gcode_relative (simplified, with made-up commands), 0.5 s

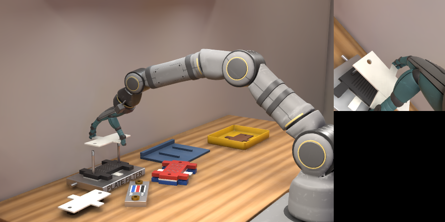R 677 35 923, 2 -2 -100, 100 4 2, 81, tips 13 -19 98, 18 99 98, 3 98 100. Base. Camera -305 1116 1337, 57 -79 -22, -81 -58 0

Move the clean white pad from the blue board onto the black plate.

G91 G1 X3.2 Y2.6 Z-20.5 A-0.1 B-0.4 C0.0 S80.6
